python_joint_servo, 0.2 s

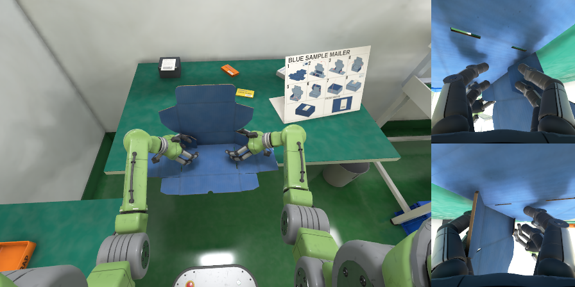R joints 12 4 37 52 85 -100 -144, 606 -106 32, 32 75 -58, -93 35 -5, 70, tips 19 -43 147, 18 43 147, -18 43 146, -18 -44 147. L joints 2 -9 46 67 64 -97 -127, 585 79 45, 38 -54 -75, 89 45 13, 50, tips 18 33 147, 18 -33 147, -18 -33 147, -18 31 147. Torso joints 682. Base. Camera 103 -3 721, 60 -3 -80, -5 -100 0
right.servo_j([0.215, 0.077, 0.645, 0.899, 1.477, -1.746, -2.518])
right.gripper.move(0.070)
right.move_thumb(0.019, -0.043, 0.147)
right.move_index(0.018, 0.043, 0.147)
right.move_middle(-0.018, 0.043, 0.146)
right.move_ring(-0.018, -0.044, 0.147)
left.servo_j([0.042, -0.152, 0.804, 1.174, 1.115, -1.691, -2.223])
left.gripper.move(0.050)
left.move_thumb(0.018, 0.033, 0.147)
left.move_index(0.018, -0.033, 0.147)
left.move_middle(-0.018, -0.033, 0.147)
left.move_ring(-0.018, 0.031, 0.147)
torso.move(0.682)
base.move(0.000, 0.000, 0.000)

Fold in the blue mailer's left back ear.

right.servo_j([0.209, 0.065, 0.623, 0.908, 1.449, -1.707, -2.569])
right.gripper.move(0.055)
right.move_thumb(0.019, -0.041, 0.147)
right.move_index(0.018, 0.041, 0.148)
right.move_ring(-0.018, -0.037, 0.146)
left.servo_j([0.065, -0.166, 0.814, 1.183, 1.135, -1.711, -2.225])
left.move_thumb(0.018, 0.034, 0.147)
torso.move(0.681)
